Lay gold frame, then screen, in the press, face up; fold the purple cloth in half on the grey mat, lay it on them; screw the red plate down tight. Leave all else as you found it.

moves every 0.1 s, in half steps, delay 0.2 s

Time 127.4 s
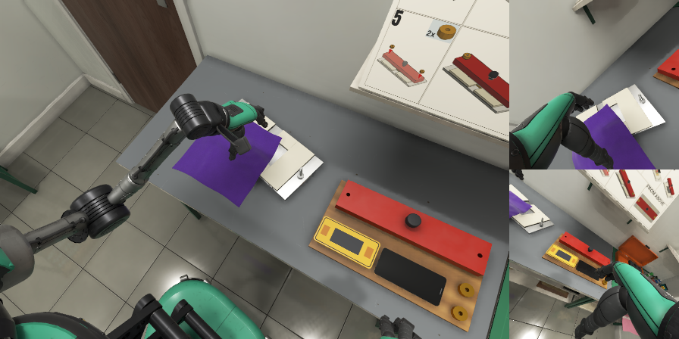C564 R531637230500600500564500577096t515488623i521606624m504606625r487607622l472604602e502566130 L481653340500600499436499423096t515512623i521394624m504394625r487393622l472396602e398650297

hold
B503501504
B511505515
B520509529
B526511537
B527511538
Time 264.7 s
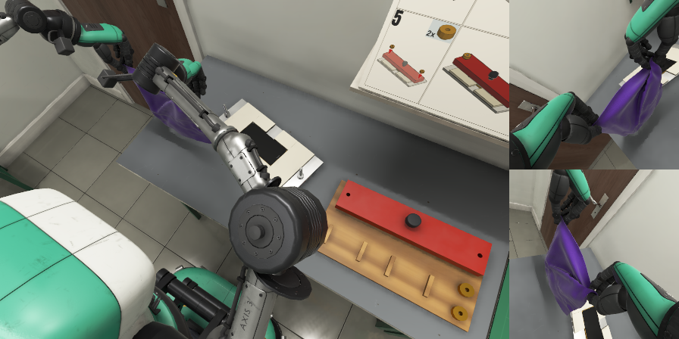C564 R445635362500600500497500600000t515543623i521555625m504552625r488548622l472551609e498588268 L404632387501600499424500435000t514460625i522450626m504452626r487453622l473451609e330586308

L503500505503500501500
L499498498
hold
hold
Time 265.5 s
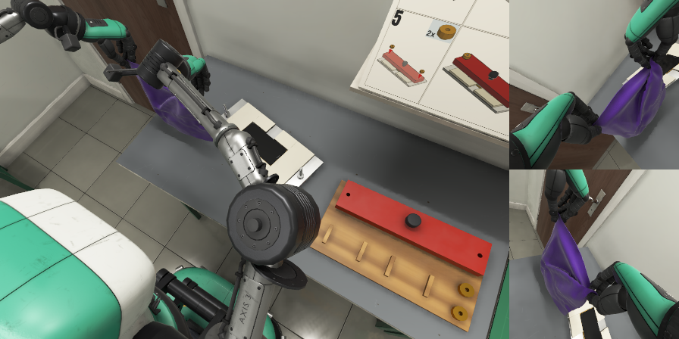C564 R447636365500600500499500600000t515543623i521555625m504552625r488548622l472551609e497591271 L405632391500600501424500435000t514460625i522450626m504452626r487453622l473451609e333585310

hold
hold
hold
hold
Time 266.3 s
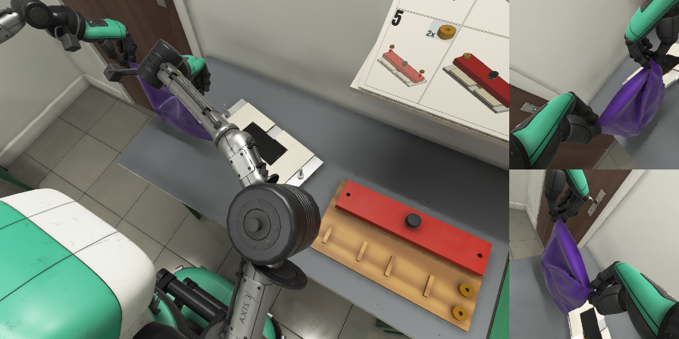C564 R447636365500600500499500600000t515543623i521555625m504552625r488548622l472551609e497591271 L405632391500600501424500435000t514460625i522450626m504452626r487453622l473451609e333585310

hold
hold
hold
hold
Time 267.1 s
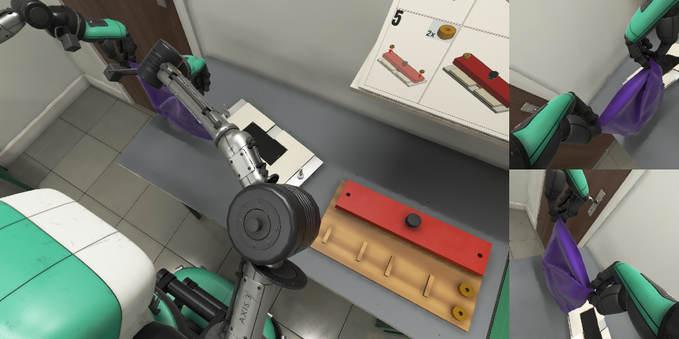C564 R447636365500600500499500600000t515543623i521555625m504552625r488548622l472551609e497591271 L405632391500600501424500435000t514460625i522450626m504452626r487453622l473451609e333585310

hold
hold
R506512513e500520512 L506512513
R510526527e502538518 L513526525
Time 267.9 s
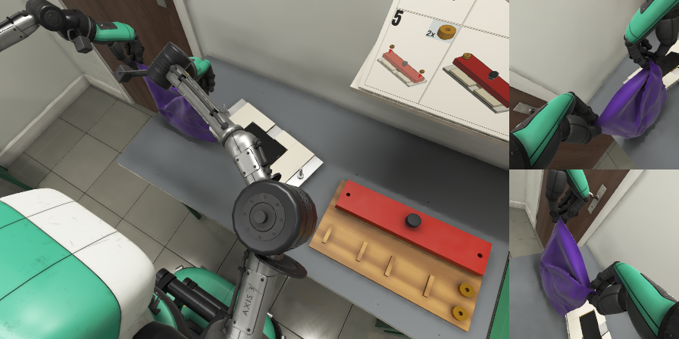C564 R448643369500600500499500600000t515543623i521555625m504552625r488548622l472551609e497597274 L407638394500600499424500435000t514460625i522450626m504452626r487453622l473451609e336586314

R478546464 L474546462e460520478
R476546461 L471548457
R475546459 L471548454
R476548458498500501500 L473550453
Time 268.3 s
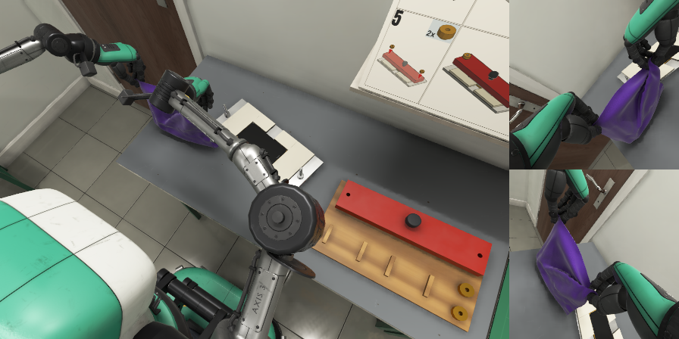C564 R444654364501600501499499600000t515543623i521555625m504552624r488548622l472551609e501604275 L403649388500600500424500435000t514460625i522450626m504452626r487453622l473451609e331589312

R476546458 L471548454e476500465
R477544460 L471548454
R476544461 L471548454
R475544459 L472548456
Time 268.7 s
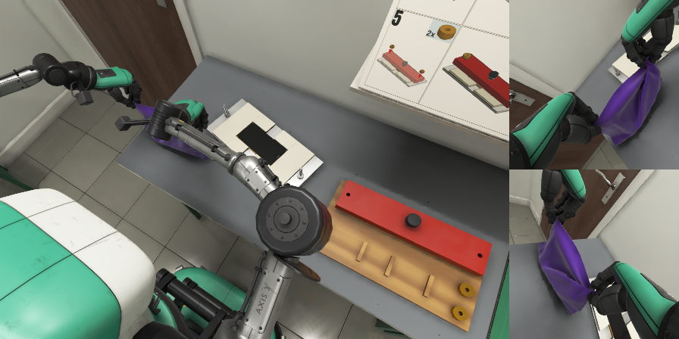C564 R439664355500600500499500600000t515543623i521555625m504552625r488548622l472551609e504606274 L397660379501600500424500435000t514460625i522450626m504452626r487453622l473451609e324592305

R476542461500496500500e501506502 L472546459
R478540462500492500500e504506500 L473544460
R479536463498490501500e503508501 L475542459
R478536464498490501500 L475540459
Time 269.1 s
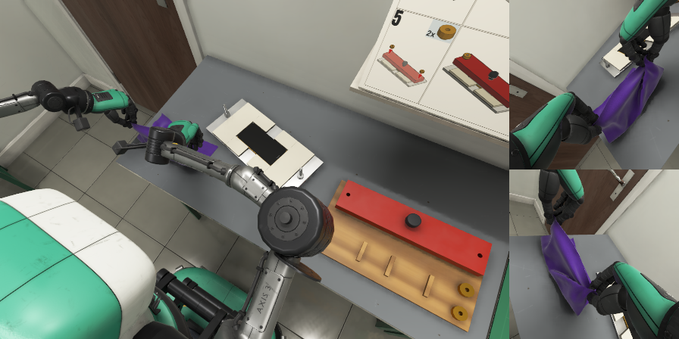C564 R434673347500600501498499600000t515543623i521555625m504552625r488548622l472551609e504607274 L391671369501600500424500435000t514460625i522450626m504452626r487453622l473451609e320591297

R477536463500490500500 L475540459
R477536463500490500500 L475542459
R479536463500492500500 L476540461
R479532463500492500500 L477536463
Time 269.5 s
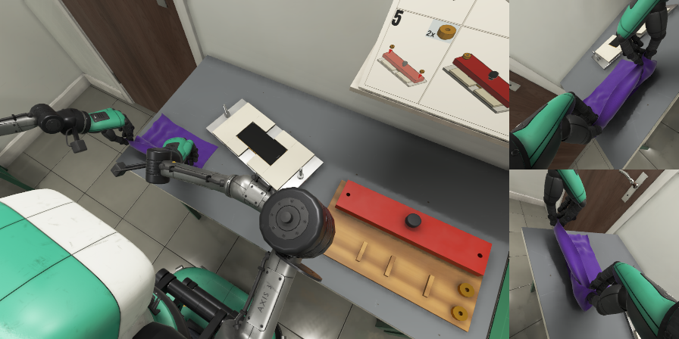C564 R429681339500600500490500600000t515543623i521555625m504552624r488548622l472551609e505610274 L386679361500600500424500435000t514460625i522450626m504452626r487453622l473451609e319588292

R480526468e492502505 L479530466
R481520469 L480524468
R482516471 L482520471
R484512475 L485514476
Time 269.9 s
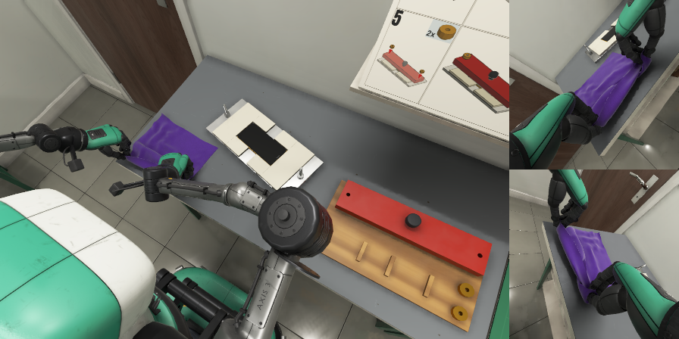C564 R425688332500600501486499599000t515543623i521555625m504552624r488548622l472551609e504612275 L381687353500600500424500435000t514460625i522450626m504452626r487453622l473451609e319587289

R492508484 L490508485
hold
hold
hold
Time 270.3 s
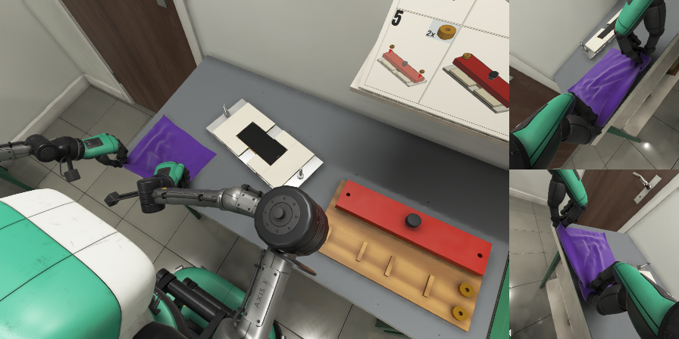C564 R422690328500600501486499599000t515543623i521555625m504552624r488548622l472551609e503613276 L379690349500600500424500435000t514460625i522450626m504452626r487453622l473451609e318587285

hold
R500498500
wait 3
R498500497t501509496i499492497m500499499r499503500l499502500 Lt502484494i499508497m500503498r500497501l499498500
R496500493t500494500i500505500m500510501r499509500l498512502 L498500497t501500498i500494500m499489500r499488501l497488502
R495500492t500477502i500519501m500517501r499526501l499526501 L497500495t501519500i499480501m499477500r498470502l498476501
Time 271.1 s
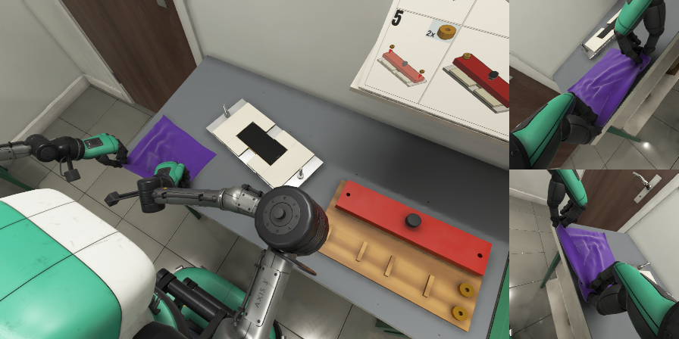C564 R423690328500600500486500599000t515543623i521555625m504552624r488549622l472551609e503613276 L379690349500600500424500435000t514460625i522450626m504452626r487453622l473451609e318587285

R495500492t500472502i500524500m500521501r499528500l501527499 L497500495t500526500i500473500m500473501r499472500l500475500
R496500493t500478501m500516500r501519499 L498500497t500523500i499479499m501483499r501483498
R496500493m500511500r501508499 L498500497i500489499m501490499r502493498l501490499
R496500493i500502500 L497500495t500504500l502494499
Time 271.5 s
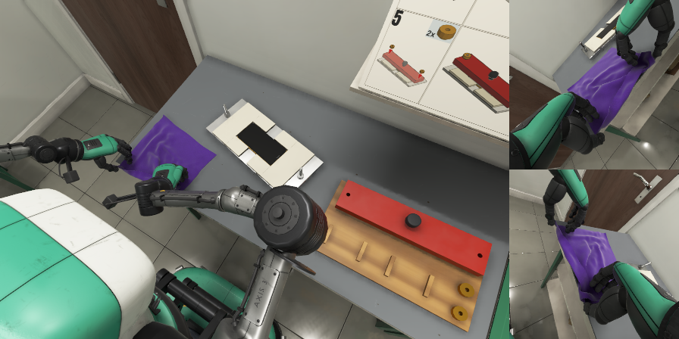C564 R421690326500600500486500599038t515521625i521575626m504572625r486575622l472578610e502613277 L378690348500600500424500435037t515479625i522427626m504427626r486424623l471426611e318587285

R495500492 L497500495t500501500
R495500492 L497500495
R495500492 L497500495
R495500492 L497500495
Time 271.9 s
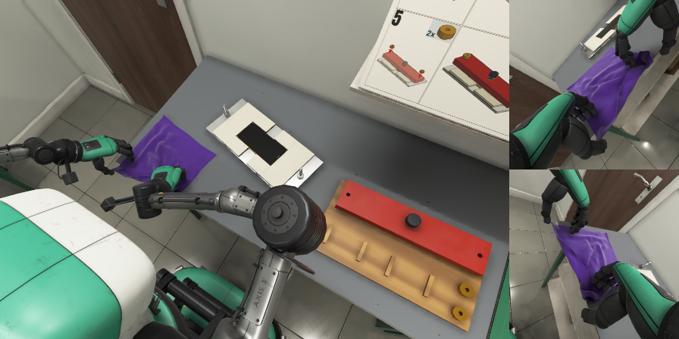C564 R421690325500600500486500599050t515514624i521579625m504579625r487580622l472581609e502613277 L378690347500600500424500435050t515486624i521421626m504421625r488420621l473418609e317587284

R496500493e503512501 L497502495
R496500493e506520501
R496500493e506520501 L500498496
R499490494 L500488496
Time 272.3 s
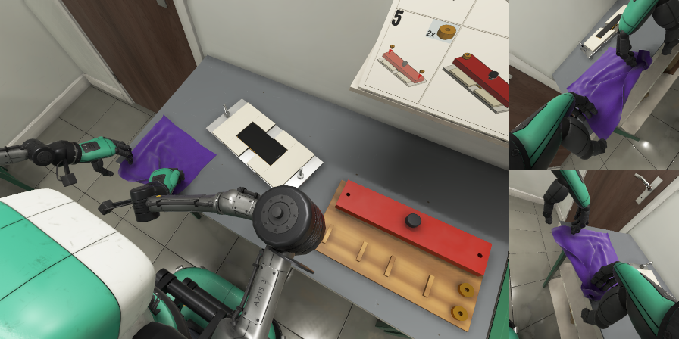C564 R420690323500600501486500599050t515514624i521579625m504579625r487580622l472581609e502614277 L377690346500600500424500435050t515486624i521421626m504421625r488420621l473418609e317588283

R499474498 L499474498
R501462502 L501462502e499494475
R506454506 L503454505
R508448514 L508450514
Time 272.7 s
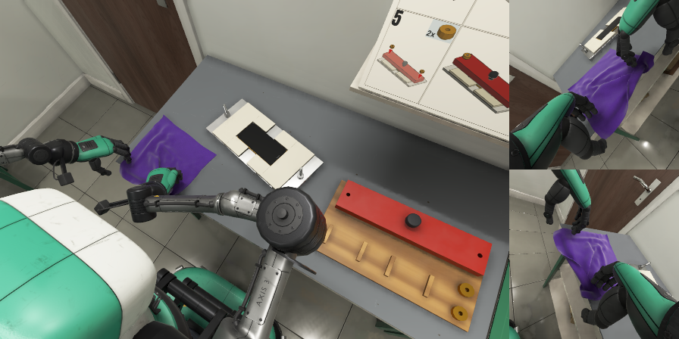C564 R419687322500600500486500599050t515514624i521579625m504579625r487580622l472581609e503616277 L377687346500600500424500435050t515486624i521421626m504421625r488420621l473418609e316588280

R514450522 L514450522
R520452532 L518452533
R524458539 L524458539
R528468544e509488492 L528468544
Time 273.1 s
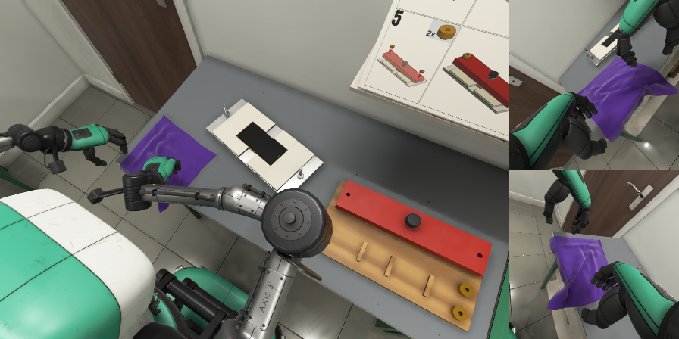C564 R421676326500600500486500599050t515514624i521579625m504579625r487580622l472581609e505612275 L379676349500600500424500435050t515486624i521421626m504421625r488420621l473418609e316587276

R529476546e507490493 L528478544
R524486539 L524486539
R516492530 L519492531
R510498515 L511496514
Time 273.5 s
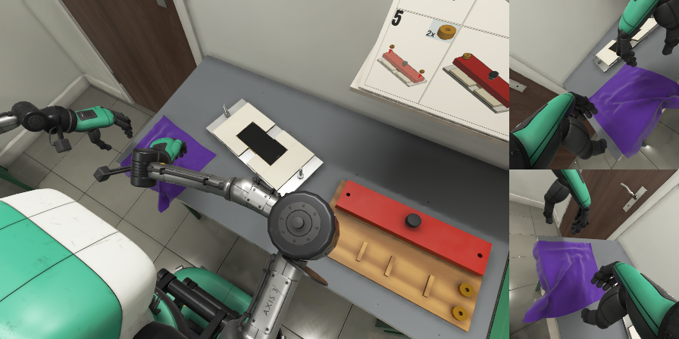C564 R426670334500600500486500599050t515514624i521579625m504579625r487580622l472581609e507609273 L384671357500600499424500435050t515486624i521421626m504421625r488420621l473418609e317588283

R503498505
hold
L500500500
hold
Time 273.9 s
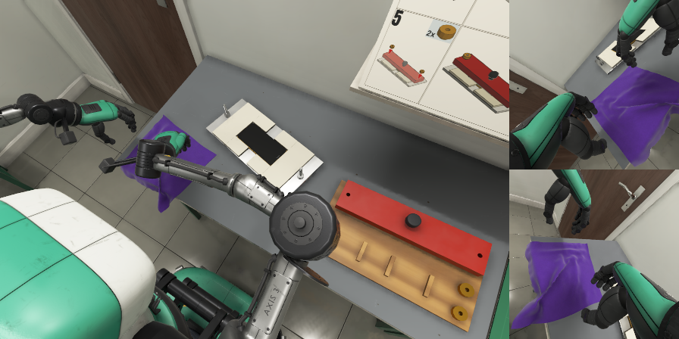C564 R429670338500600500486500599050t515514624i521579625m504579625r487580622l472581609e507610273 L386669361500600499424500435050t515486624i521421626m504421625r488420621l473418609e317589288

L500500500
hold
R499502498500502500500 L503504501500502500500
R498512497502514499500 L510522505503510501500
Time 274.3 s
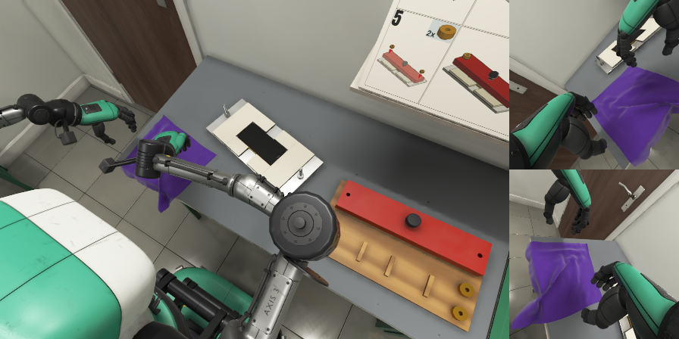C564 R429670338500600500486500599050t515514624i521579625m504579625r487580622l472581609e507610273 L387670362500600499424500435050t515486624i521421626m504421625r488420621l473418609e317589288

R496522493501526497500 L517542513504520500500e498528539
R493528493501532497500 L522554517506526501500e497544552
R493530493501534497500 L524556516506526501500e496552550
R493530493501534497500e468522520 L519550512504518500500
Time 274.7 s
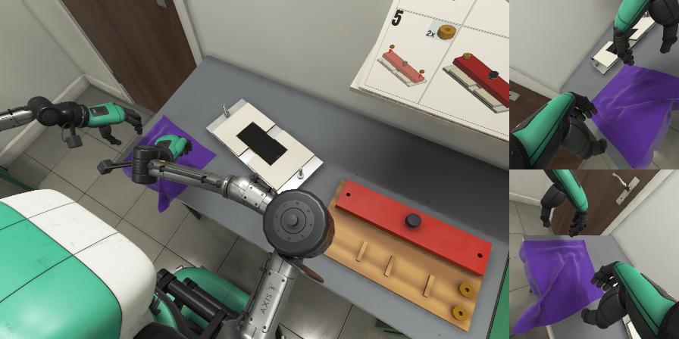C564 R428673337501600501498499600050t515514624i521579625m504579625r487580622l472581609e505610274 L389676363500600501418501443050t515486624i521421626m504421625r488420621l473418609e317592292

R495530492501534497500e471540521 L510546505503510501500
R493528493501536497500e468546520 L504538502
R493530493501532497500e471550518 L500532500500502500500
R494534494499522498500e481554512
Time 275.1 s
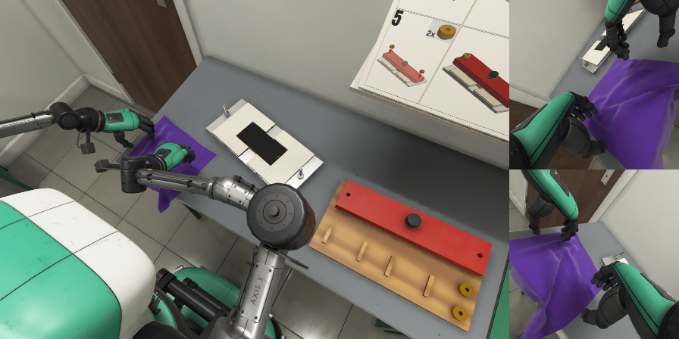C564 R427679336503600501524499597050t515514624i521579625m504579625r487580622l472581609e499614278 L393687366499600504411501454050t515486624i521421626m504421625r488420621l473418609e317601301

R498536497499512498500e490554506 L500504500
R499534498e496552500
R501530497e500546500
R500516500e502524499
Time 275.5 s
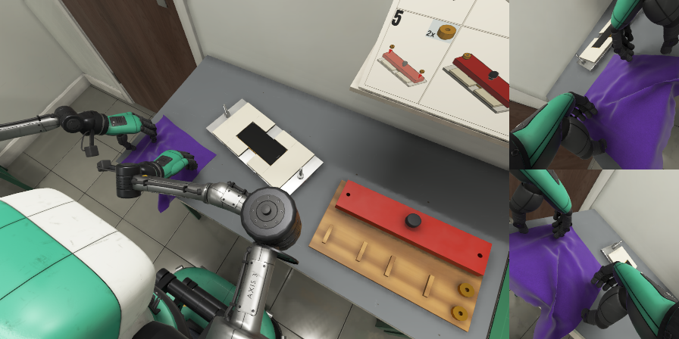C564 R426687335504600500538499593050t515514624i521579625m504579625r487580622l472581609e494625281 L392690366500600504411501454050t515486624i521421626m504421625r488420621l473418609e317603303

R500506500
hold
hold
hold
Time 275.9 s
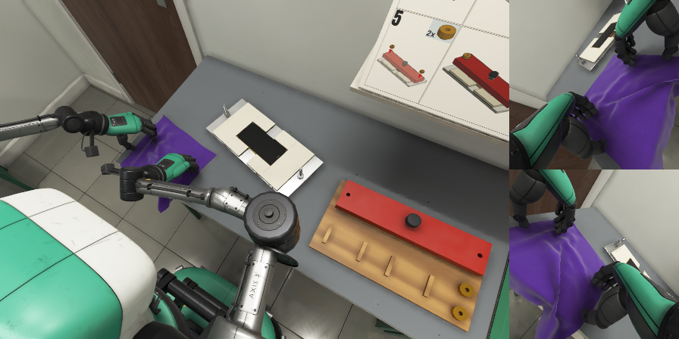C564 R426690335504600500538499593050t515514624i521579625m504579625r487580622l472581609e494631281 L392690366500600504411501454050t515486624i521421626m504421625r488420621l473418609e317603303

hold
L502502499
R502506499501502502500 L504506495
R503512498 L503510493
R502510499498502501500 L502510496
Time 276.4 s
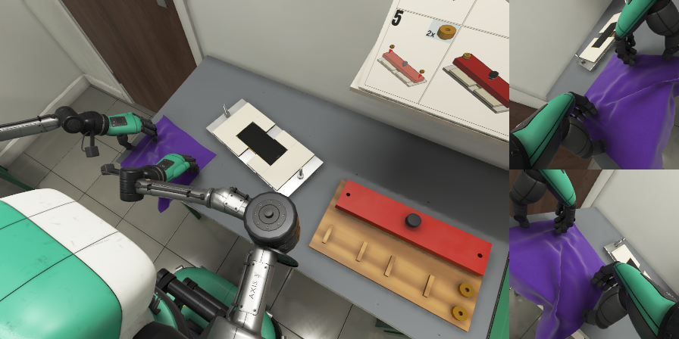C564 R426690335504600500538499593050t515514624i521579625m504579625r487580622l472581609e494631281 L393690366500600504411501454050t515486624i521421626m504421625r488420621l473418609e317603303

R500506500 L502508499
R500506500500500500500 L500506500
R500508500 L500506500
L500508500
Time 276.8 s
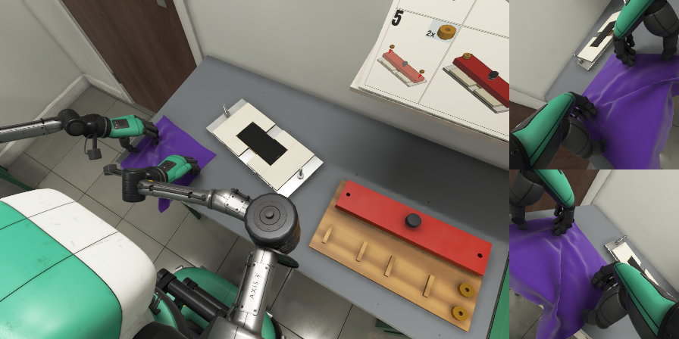C564 R427692335503600499539499592050t515514624i521579625m504579625r487580622l472581609e495633281 L393692365500600504411501454050t515486624i521421626m504421625r488420621l473418609e317604304

R500506500
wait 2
Rt500505500i500496500m500496500r500496500l500496500 Lt500495501i500504500m500504500r500504500l500503500
R502504503t500510500i500491500m500490500r500490500l500490500 L501506502498500501500t500490500i500510500m500509500r500509500l500508500
R501504506499498498500t500513500i500488500m500488500r500488500l500488500 L504506502t500487500i500512500m500512500r500512500l500511500
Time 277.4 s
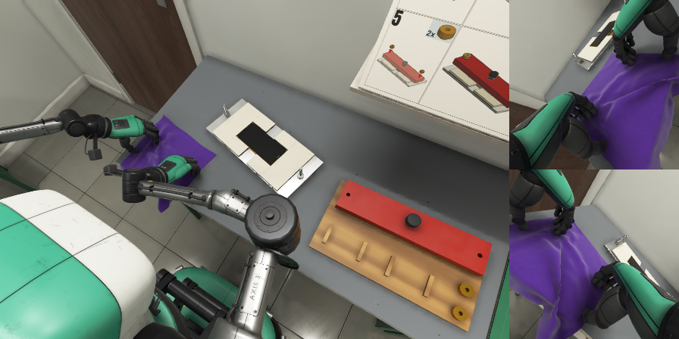C564 R427692334503600500539499592050t515514624i521580625m504580625r487580622l472581609e495633281 L393692365499600504411501454050t515486624i521421625m504421625r488420621l473418609e317604304

R504504510t501500500i500488500m500487500r500488500l500489500 L505506504t501500500i500513500m500512500r500512500l500511500
R505504508t501506499i500498499m500499499r500496500l501496500 L504506502t501496499i500505499m500501500r500506500
R505504508t501513498i500496499m500499499r500497500l501498500 L504506502t501489498i499508498m500501499r500504500l500505500
R504504507t502521497i500495499m500499499l500499500 L504506502t501482497i499509498m500502499r500502500l500503500
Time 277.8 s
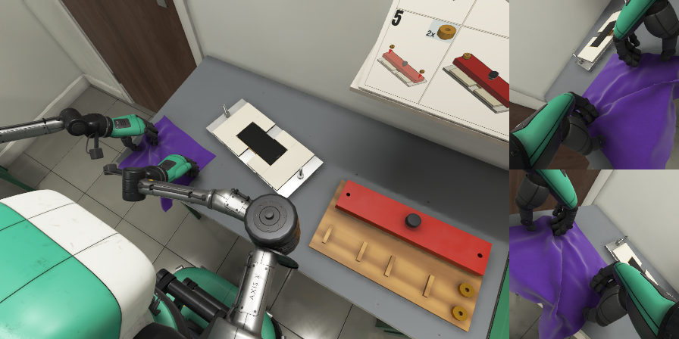C564 R427692335503600499538500592037t514517625i521570626m504569626r487569622l472570609e495633281 L394692365499600504411501454034t514479625i521427626m504431625r488431622l473428609e317605305

R504504507i500494499 Lt501485497i500509498
R504502507t501514497i500495499m500497499r500498500l500497500 L502504503t501491498i500509498m500504499r500502500l500503500
R503502508t500508498i500495499m500496499r500496500l500496500 L502504503t500495499i500508499m500503500r500503500l500503500
R503502508i500496499m500496500l500496500 L504504502i500506499m500503500r500504500l500503500
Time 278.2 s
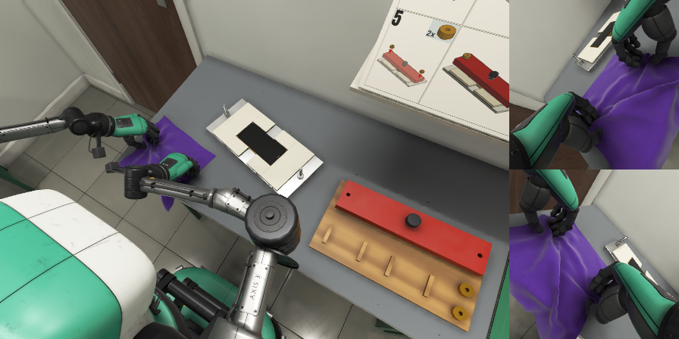C564 R427692336503600499538500592018t516532623i521563624m504566624r487564622l472566609e495633281 L396692366500600503411501454015t516465622i521434625m504436624r488437622l473434609e318606306

R503504505t500503500i500497500m500497500r500497500l500497500 L504504502t500497500i500506499m500503500l500503500
R502502503t500503500i500497500m500497500r500497500l500497500 Lt500497500i500506499m500503500r500503500l500503500
R501502502m500497500r500497500 L500504500r500503500l500503500
Ri500498500r500497500l500497500 Lt499500500m500502500r500503500l500503500
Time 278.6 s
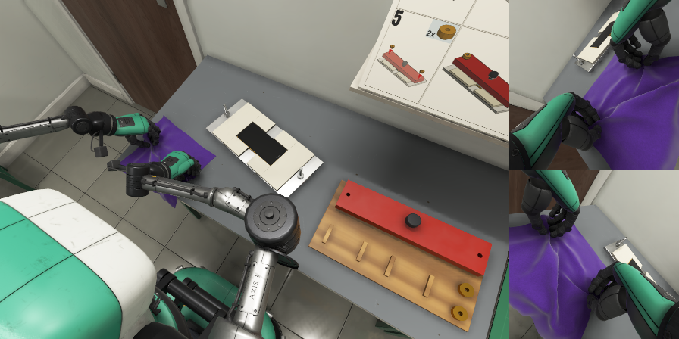C564 R428692338504600499538499592005t516540621i521558623m504561624r487560622l472562609e495633281 L397693367499600503411501454005t516460621i521440624m505440624r488440622l472438609e318607307

Rt500499501i500499501r500497500l500497500 Lt499503501i500502500r500503500l500503500
Rt500496502i500501501m500500501 Lt499505502i500501501
Rt500497501i500500501m500499501r500498500l501498500 Lt500503501i500501500r500502500
Rt500504499i500497500m500497500r500498500l501498500 Lt501496499i499504499m500502500l500501500
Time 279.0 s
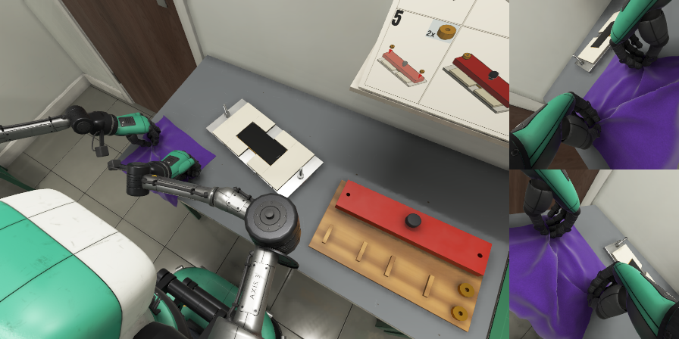C564 R428692338504600499538499592001t516541621i521556624m504558624r487556622l472558609e495633281 L397693367500600504411501454002t516459621i521442624m505442624r488444622l472442609e318607307

Rt500508498i500495499m500496499r500498500 Lt501491497i499506498m500503499r500502500l500502500
Rr500498500l500498500
Rt500505498i499495498m500497499r500498500l500498500 Li500506498m500503499
Rt500504498r500498500l500498500
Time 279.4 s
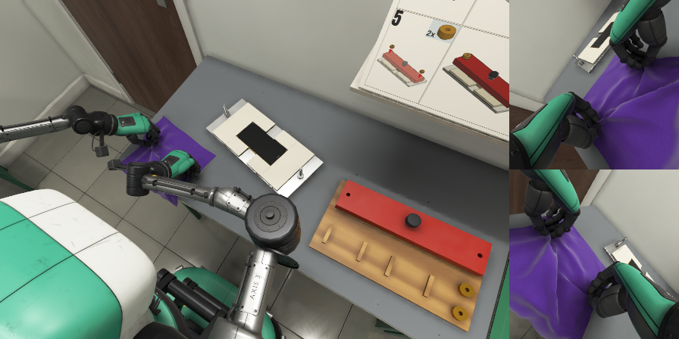C564 R428692338504600500538499592000t516544621i521554624m504555624r487554622l473556609e495633281 L397692367500600504411501454000t516458621i521443625m505444624r488447622l472444609e318607307

hold
R499502498t501505499i500494499m500498500 L497504499t501493498i500507498
R497490499t501507497i500493497m500497499e500506500 L498490497t501490496i499509497m500503499
R497472502t501508497i500492497r500499500l500499500e499512498 L500472496t501489496m500504499r500501500l500501500
R496460505t502509497i499491497m501497499r500498500l500498500e497506499 L502458496i499509497
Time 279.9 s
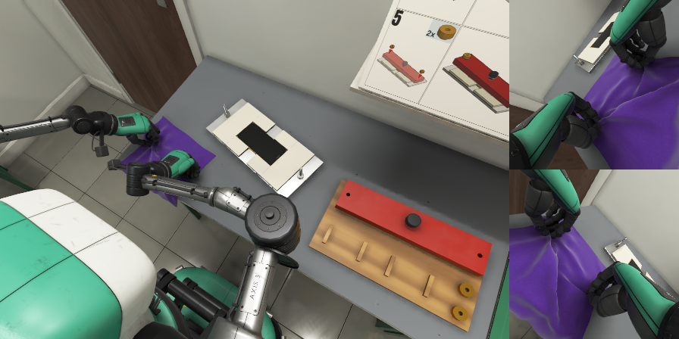C564 R428692338504600500538499592000t516545621i521554624m504554624r487551622l473553609e495633281 L397692367500600504411501454000t516458622i521443625m504444624r488447622l472445609e318608307

R497460502 L504458495t501488496m500505498
R497476499 L504474495i500510497m500505498r500501500l500501500
R498490501t502509496i499490496m500497499r500499500l500499500
Rt500495503i500497500m499499501r500497500l500497500 Lt501487495i500511496m500506498r500502500l500501500
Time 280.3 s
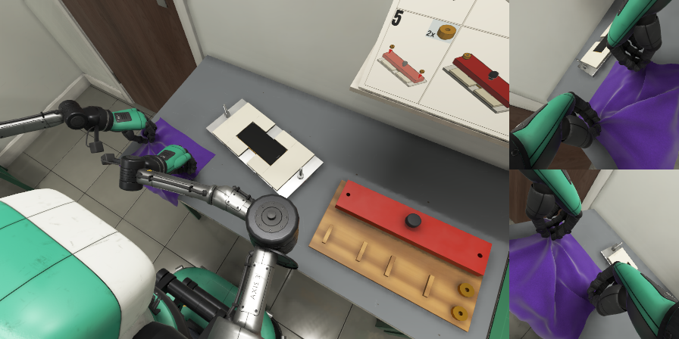C564 R427686339504600499538499592000t515546621i521554625m504552623r487550622l473552609e494634281 L397686366499600503411501454000t516458622i520444625m504444625r488448622l472446609e317604304

Rt500496503i501496500r500501500l500502500 Ll500501500
Rm500499501 L500498500
Rt501501500i500496499 Lt501486494i499511496l501501500
Rt501502499i499496499l500501500 Lm501506497
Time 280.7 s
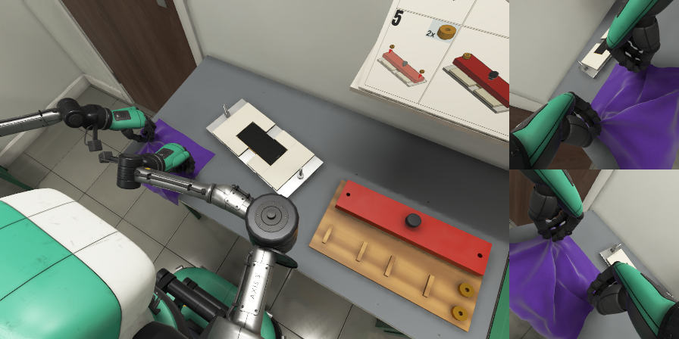C564 R427684339504600499538499592000t515543623i521554626m504551625r487548622l472550609e494633281 L398684366499600503411501454000t516458622i521444625m504445625r488450622l472447609e317603304

R500498500t500503499m500499500r500501500 L502498499
R503496501 L503496501
L502496499502500499500
Rt501503499i500496498
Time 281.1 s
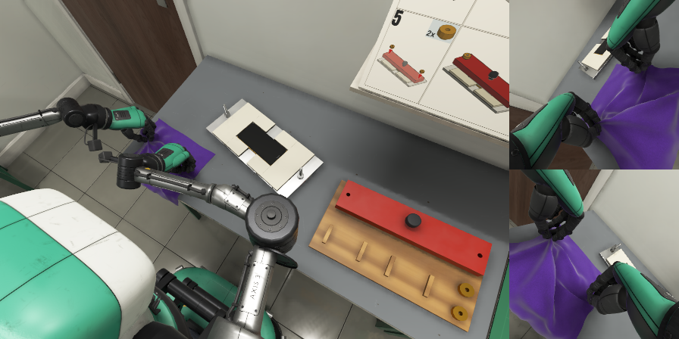C564 R427684339504600499538499592000t515542624i521552626m504551625r487551622l472553609e494633281 L398684366499600503411501454000t516459623i520444625m504445625r488450622l473448609e317603304

Rm500499499 L500498500
hold
hold
hold
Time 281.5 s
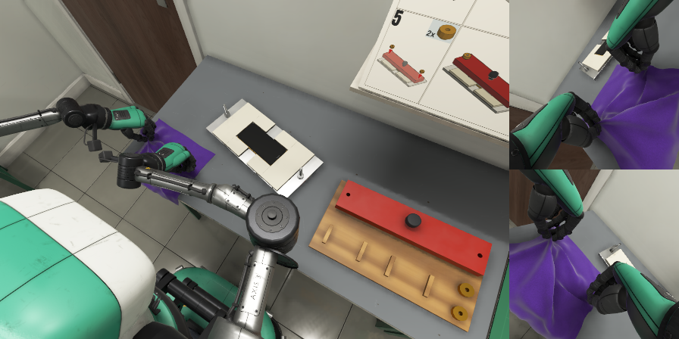C564 R428684339504600499538499592000t515543624i521552626m504550625r487551622l472553609e494633281 L398683366500600504411501454000t516459622i520444625m504445625r488450622l473448609e317603304

Rt501501499i499498499m500501500r500501500l500501500 L500502500
R499498498503502501500t500491501i500508501m500511501r500510501l498509501 L500506500
Rt500478501i500520501m499523501r500521501l497521501 L500508500
R500500500500502500500t500473501i500522500m500525500r500524500l500526500 L499508498
Rt500480500i500520499m500518500r501515499l502519499 L499508498
R500500500500502500500m501509500r500510499 L500508500
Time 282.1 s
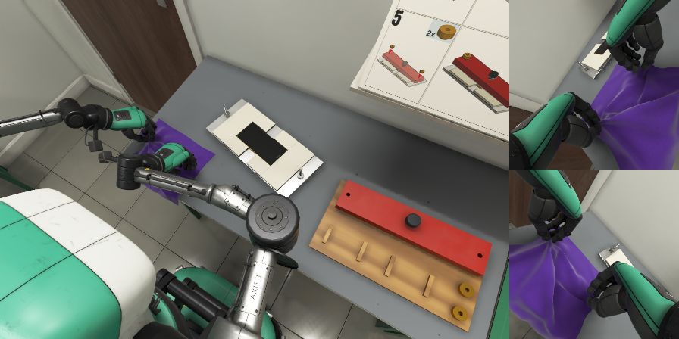C564 R427683339504600500539498592013t515533624i521561626m504562626r487562623l470563610e494633281 L398685366500600504411501454000t516459622i520444625m504445625r488450622l473448609e317604304

R500502500500504500500l501503499 L500506500
R500504500 L502506499
R500506500500502500500 L501508497
R502508499 L500508500
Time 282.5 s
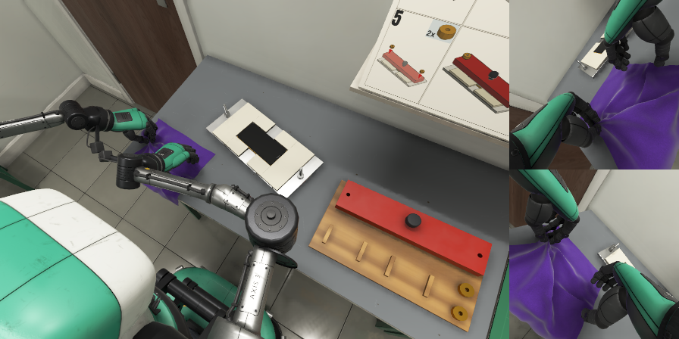C564 R427684339504600500541499591051t515514624i521580625m504580626r487579622l472582609e494633281 L398686366500600504411501454000t516459622i520444625m504445625r488450622l473448609e318604305

R502510499500502500500 L500506500
R500510500 L500506500
R500508500500502500500
R502510499
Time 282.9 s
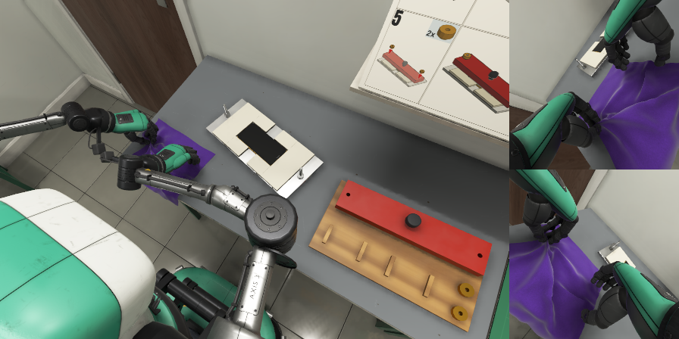C564 R428686339504600500542499591052t515513624i521581625m504580626r487580622l472583609e494634281 L398688366500600504411501454000t516459622i520444625m504445625r488450622l473448609e318605305

R501510497502502499500
R499512498502504499500e499518498
R500512500e498526497
R502512499e500524496
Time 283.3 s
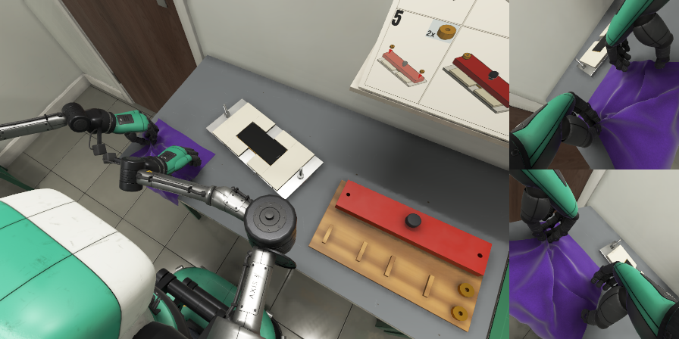C564 R428688339504600500543498590052t515513624i521581625m504580626r487580622l472583609e493635281 L398689366500600504411501454000t516459622i520444625m504445625r488450622l473448609e318605306

hold
hold
hold
R500502500499502503500
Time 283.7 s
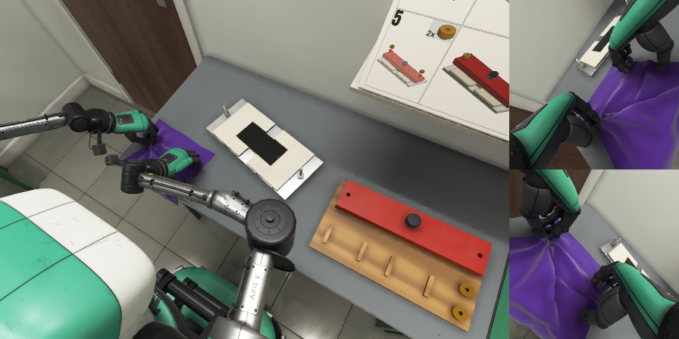C564 R428690339504600500544498590052t515513624i521581625m504580626r487580622l472583609e493640280 L398688366500600504411501454000t516459622i520444625m504445625r488450622l473448609e318605306

R501508502
R501510502498500501500
R500508500
R500506500498500501500
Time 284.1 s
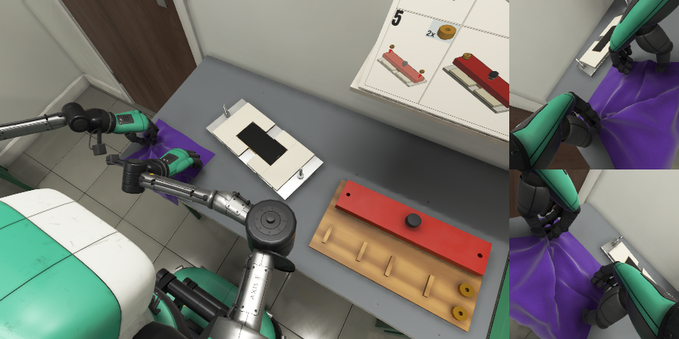C564 R428691339503600500545499589052t515513624i521581625m504580626r487580622l472583609e493640280 L398688366500600504411501454000t516459622i520444625m504445625r488450622l473448609e318605306

R500506500
R500508500
hold
R500506500m500501500
Rt501500500
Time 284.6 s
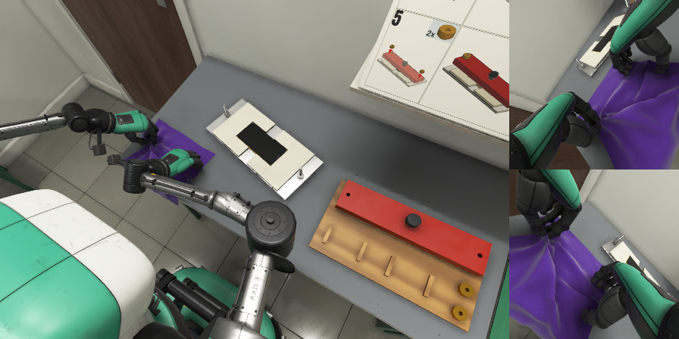C564 R428692339503600499545500589052t514513624i521580625m504580625r487580622l472583609e493641280 L398688366500600504411501454000t516459622i520444625m504445625r488450622l473448609e318605306

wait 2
Rt501506500i500494500m500495500r500494500l500494500
R502504503499500498500t501512500i500489500m500489500r500489500l500488500
R503504505i500488500m500488500r500488500l500487500
R503504505t500512500i500488500m500488500r500489500l500489500
R502506503t500499500i500500499m500495500r500494500l500495500
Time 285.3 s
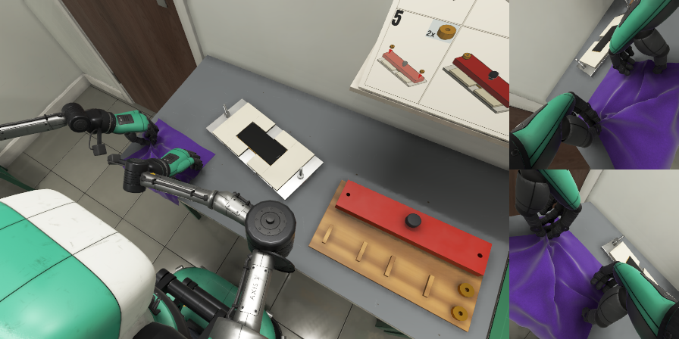C564 R428692340503600499545499589042t515518625i521576626m504573625r487572622l472573609e493641280 L398688366500600504411501454000t516459622i520444625m504445625r488450622l473448609e318605306

R502504503t500500499i500498500r500496500l500497500
R502504503t501507498i500493499m500499499r500497500l500498500
R503504505t501513498i500490499m500497499
R503504505t501516497i500490498m500496499
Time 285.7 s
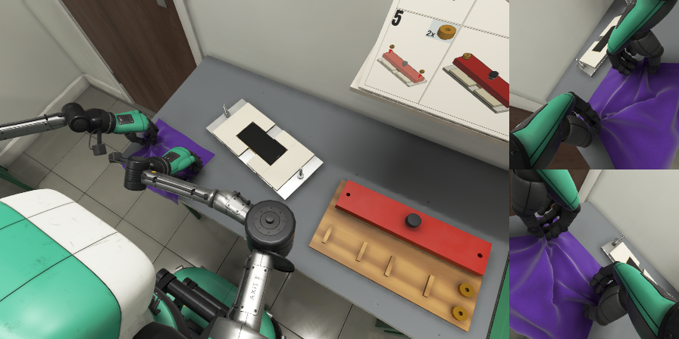C564 R429692341503600499545500589032t515522624i521573625m504565625r487564622l472566609e493641280 L398688366500600504411501454000t516459622i520444625m504445625r488450622l473448609e318605306

R502504503i499491498l500499500
R501502502t500507498i499492498m500497499r500498500l500497500
R501502502t500504499i500494499m500497500r500497500
R502502503i500496500m500497500l501497500
